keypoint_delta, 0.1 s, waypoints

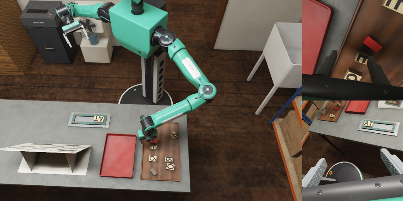R -464 1019 1146, 43 65 -63, -88 15 -44, 110. L -18 1324 586, -3 100 -3, 98 4 19, 62. Base. Camera 1405, 0 83 56, 100 0 0

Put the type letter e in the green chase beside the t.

R500500500500500500500500500 L536503477507497496504502520 B500500500
